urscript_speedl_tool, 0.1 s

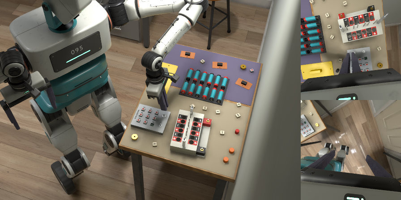R -408 1091 761, 0 100 0, -80 0 -59, 128. L 36 1308 950, 19 98 -7, -33 0 -95, 8. Base. Camera 1384, -1 80 60, 100 2 0

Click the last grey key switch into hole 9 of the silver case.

speedl(in_tool([0.000, 0.000, 0.000, 0.00, 0.00, 0.00]), a=5) # right
rq_move(0) # right
speedl(in_tool([0.152, -0.177, 0.022, 0.00, 0.00, 0.00]), a=5) # left
rq_move(237) # left
set_base([0.000, 0.000, 0.00])
